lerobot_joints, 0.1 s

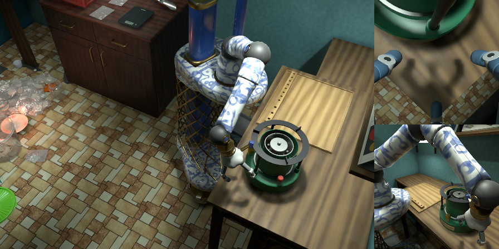R joints 25 52 -36 89 59 65 -40, 471 -319 120, 27 29 -92, 70 -72 -2, 99, tips 0 -58 146, 50 29 147, -50 29 147. Torso joints 587. Base. Camera 946 -969 1340, -51 40 -76, 62 78 0
{"j1.pos": 25.1, "j2.pos": 51.9, "j3.pos": -35.8, "j4.pos": 89.4, "j5.pos": 58.5, "j6.pos": 65.1, "j7.pos": -40.0, "grip.pos": 70, "thumb_x.pos": 0.0, "thumb_y.pos": -57.9, "thumb_z.pos": 146.4, "index_x.pos": 49.8, "index_y.pos": 28.7, "index_z.pos": 146.9, "middle_x.pos": -49.9, "middle_y.pos": 28.7, "middle_z.pos": 146.8, "t1.pos": 586.9, "forward.pos": 0.0, "left.pos": 0.0, "turn_left.pos": 0.0}

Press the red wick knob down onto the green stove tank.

{"j1.pos": 25.0, "j2.pos": 60.9, "j3.pos": -37.6, "j4.pos": 71.6, "j5.pos": 57.2, "j6.pos": 74.6, "j7.pos": -11.5, "grip.pos": 70, "thumb_x.pos": 0.0, "thumb_y.pos": -57.9, "thumb_z.pos": 146.5, "index_x.pos": 49.8, "index_y.pos": 28.7, "index_z.pos": 146.9, "middle_x.pos": -50.0, "middle_y.pos": 29.0, "middle_z.pos": 146.8, "t1.pos": 586.8, "forward.pos": -0.1, "left.pos": 0.0, "turn_left.pos": 0.0}
